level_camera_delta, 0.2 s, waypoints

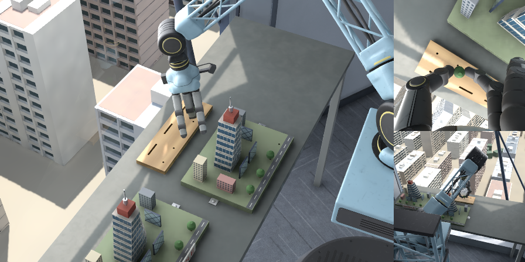R -16 1391 1433, 21 98 -5, 3 -5 -100, 20, tips 0 -23 176, 30 109 169, 0 20 178, -30 111 168. Base. Camera 1466, 0 72 69, 100 0 0

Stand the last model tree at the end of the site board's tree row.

R500447500500500500486t500503499i500506495m500495498r500496503 B500500500
